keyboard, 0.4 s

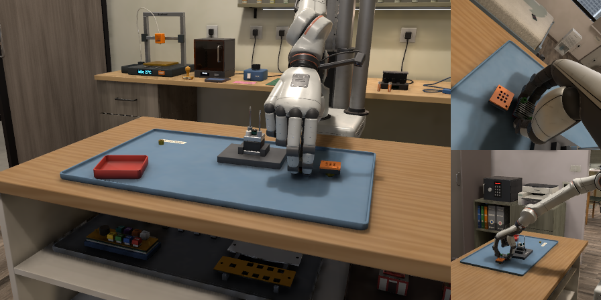R 161 283 805, -1 100 -2, -31 -2 -95, 35, tips 20 38 176, 33 94 178, 8 94 177, -15 61 79, -31 60 72. Base. Camera 312, 0 30 95, 100 -1 0

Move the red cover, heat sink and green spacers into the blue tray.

> f2 x15
